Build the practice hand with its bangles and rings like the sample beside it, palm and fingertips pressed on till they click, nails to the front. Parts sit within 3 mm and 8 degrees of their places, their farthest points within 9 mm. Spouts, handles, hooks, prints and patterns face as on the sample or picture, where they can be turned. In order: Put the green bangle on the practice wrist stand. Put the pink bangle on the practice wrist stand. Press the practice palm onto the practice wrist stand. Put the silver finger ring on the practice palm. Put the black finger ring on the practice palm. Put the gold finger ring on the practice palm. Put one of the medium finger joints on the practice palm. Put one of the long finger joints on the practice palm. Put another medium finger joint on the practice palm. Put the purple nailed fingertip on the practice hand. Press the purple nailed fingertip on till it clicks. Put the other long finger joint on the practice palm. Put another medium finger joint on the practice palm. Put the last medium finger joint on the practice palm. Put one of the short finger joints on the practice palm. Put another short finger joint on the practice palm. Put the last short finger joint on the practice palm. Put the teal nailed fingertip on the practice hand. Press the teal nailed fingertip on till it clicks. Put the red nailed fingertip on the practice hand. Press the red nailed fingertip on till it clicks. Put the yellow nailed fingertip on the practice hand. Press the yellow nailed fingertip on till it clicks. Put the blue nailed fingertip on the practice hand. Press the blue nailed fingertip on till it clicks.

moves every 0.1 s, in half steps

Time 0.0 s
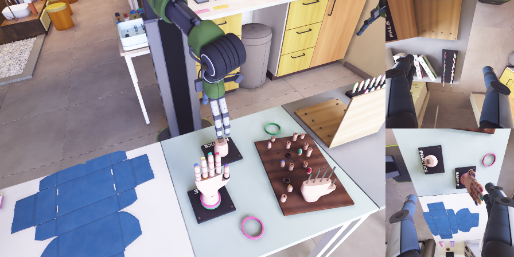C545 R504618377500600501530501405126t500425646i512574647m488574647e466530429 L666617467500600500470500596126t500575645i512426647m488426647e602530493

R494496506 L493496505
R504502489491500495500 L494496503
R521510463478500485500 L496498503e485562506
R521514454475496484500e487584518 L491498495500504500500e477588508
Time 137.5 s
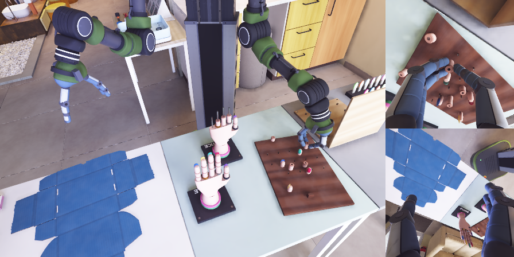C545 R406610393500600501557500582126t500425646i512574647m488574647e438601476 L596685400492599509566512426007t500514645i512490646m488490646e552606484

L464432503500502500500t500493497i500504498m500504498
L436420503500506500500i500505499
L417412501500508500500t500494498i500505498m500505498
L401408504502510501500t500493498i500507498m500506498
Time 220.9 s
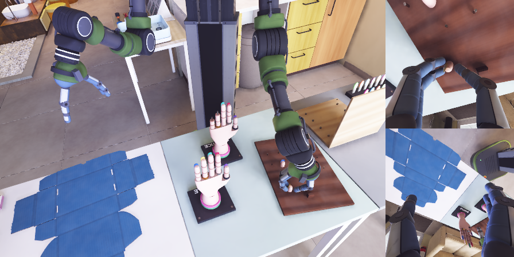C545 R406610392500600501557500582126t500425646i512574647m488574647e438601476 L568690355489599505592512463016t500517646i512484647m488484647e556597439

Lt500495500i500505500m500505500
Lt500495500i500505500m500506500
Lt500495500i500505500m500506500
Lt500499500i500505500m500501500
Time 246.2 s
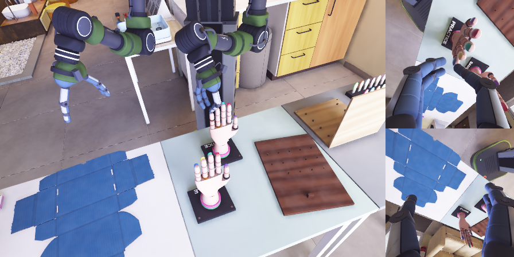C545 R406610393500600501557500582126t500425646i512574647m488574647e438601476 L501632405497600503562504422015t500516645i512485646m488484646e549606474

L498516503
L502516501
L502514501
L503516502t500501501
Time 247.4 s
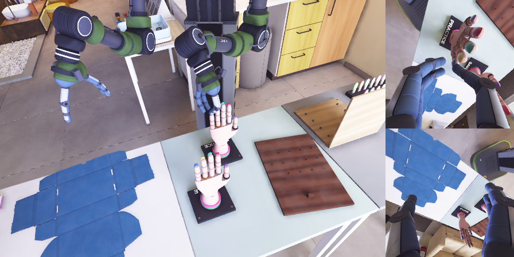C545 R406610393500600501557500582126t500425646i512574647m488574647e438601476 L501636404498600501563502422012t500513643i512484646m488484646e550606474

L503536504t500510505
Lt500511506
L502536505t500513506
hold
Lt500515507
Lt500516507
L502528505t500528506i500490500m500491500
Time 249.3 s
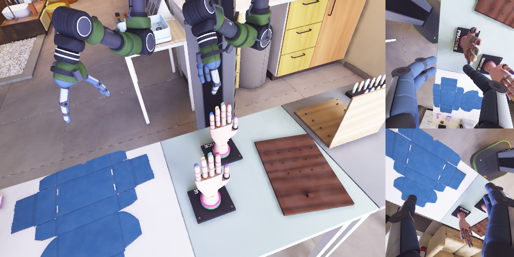C545 R406610393500600501557499582126t500425646i512574647m488574647e438601476 L503618419496599510535511407050t500534645i512467647m488467647e554606478

L504494521502508501500
hold
hold
hold
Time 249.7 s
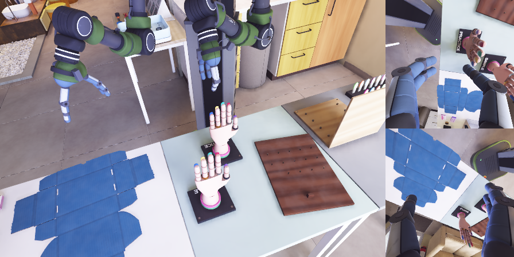C545 R406610393500600501557500582126t500425646i512574647m488574647e438601476 L504617421496599511531512406050t500534645i512467647m488467647e555606479

hold
hold
hold
hold
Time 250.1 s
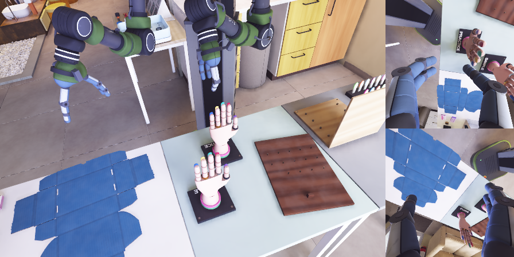C545 R406610393500600501557500582126t500425646i512574647m488574647e438601476 L504617421496599511531512406050t500534645i512467647m488467647e555606479

hold
hold
hold
hold
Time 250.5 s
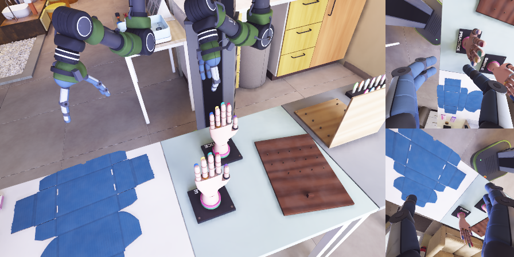C545 R406610393500600501557500582126t500425646i512574647m488574647e438601476 L504617421496599511532512406050t500534645i512467647m488467647e555606479

done
